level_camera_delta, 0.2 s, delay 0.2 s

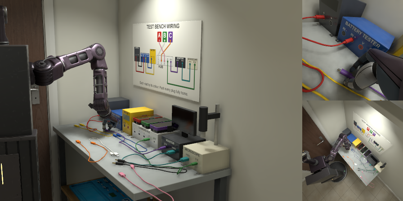R -238 510 1821, -23 95 20, 64 -1 76, 10, tips 13 23 105, 13 55 105, 5 36 63, -8 34 56, -18 33 50. Base. Camera 523, 0 19 98, 100 0 0

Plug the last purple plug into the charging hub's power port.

R500502500500500500490t499507500i500496500m500500500r500500500l501500499 B500500500
